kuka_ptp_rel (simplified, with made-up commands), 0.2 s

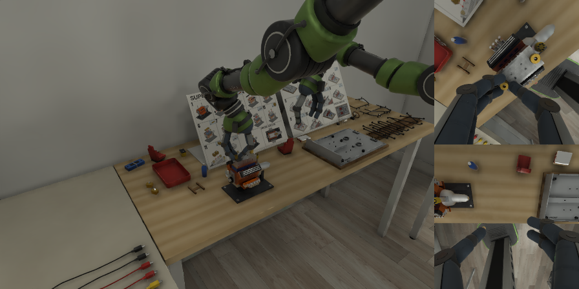R joints 18 -3 105 41 -102 94, 444 -267 1011, 0 0 -100, -24 -97 0, 65, tips 0 -42 145, 12 40 146, -12 40 146. L joints -22 39 32 26 -99 39, 561 -23 940, 4 -2 -100, -94 -34 -3, 5, tips 0 11 146, 12 -10 148, -12 -12 148. Torso joints 837. Base. Camera 114 616 1421, 55 -67 -50, -78 -62 -3

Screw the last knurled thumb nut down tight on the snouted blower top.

R: PTP_REL {A1 -0.03, A2 0.07, A3 -0.09, A4 -0.01, A5 0.01, A6 0.02}
R: GRIP(65.4)
L: PTP_REL {A1 -2.17, A2 1.22, A3 -1.85, A4 -11.94, A5 -2.92, A6 -18.37}
L: GRIP(0.0)
L: SET_thumb({thumb_x 0.0, thumb_y -0.7, thumb_z -1.5})
L: SET_index({index_x 0.0, index_y 1.4, index_z -1.6})
L: SET_middle({middle_x 0.0, middle_y 0.2, middle_z -1.1})
